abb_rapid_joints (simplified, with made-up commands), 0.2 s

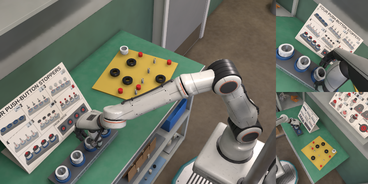R joints -43 21 95 -53 47 56, 601 396 71, 2 0 -100, 100 0 2, 64, tips 21 24 177, 33 109 178, 9 109 178, -14 56 88, -31 56 80. Torso joints 373. Base. Camera 15 884 1201, 38 -56 -74, -83 -56 0
MoveAbsJ [-42.9,21.2,95.5,-52.5,47.5,56.2], v10, fine, tool0;
g_MoveTo 64.4;
Set_thumb [21.1,23.6,176.9];
Set_index [33.4,109.2,178.1];
Set_middle [9.0,109.4,178.2];
Set_ring [-13.9,56.3,88.0];
Set_little [-30.8,55.8,80.2];
Set_torso [373.0];
Set_base [0.0,0.0,0.0];

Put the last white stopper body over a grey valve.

MoveAbsJ [-42.8,20.7,95.4,-52.2,48.0,55.4], v30, fine, tool0;
g_MoveTo 64.3;
Set_thumb [21.3,23.0,176.7];
Set_index [33.3,109.1,178.1];
Set_middle [9.0,108.4,178.2];
Set_ring [-14.0,55.2,91.1];
Set_little [-30.2,55.6,83.0];
Set_base [0.1,0.2,0.0];
